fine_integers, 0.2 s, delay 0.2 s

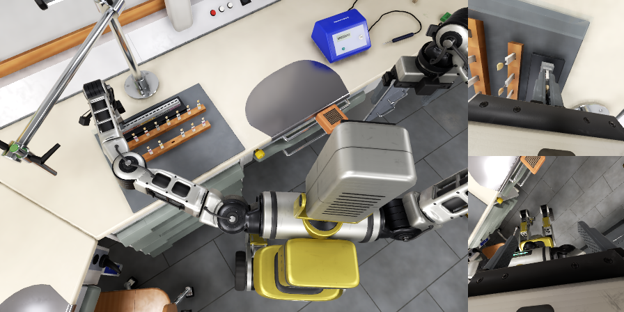R 295 -172 427, 0 0 -100, 0 -100 0, 110. L 397 648 68, 0 1 -100, 83 56 0, 4. Base. Camera -135 212 1033, 40 1 -92, 3 -100 0
29479,-17220,42670,-31410,5,-11,11000,39705,64811,6844,-14746,-27699,-59,381,0,0,0

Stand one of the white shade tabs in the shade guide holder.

29503,-17190,42667,-31413,4,-4,11000,39702,64832,6722,-14751,-27711,-36,2191,-1,-4,0
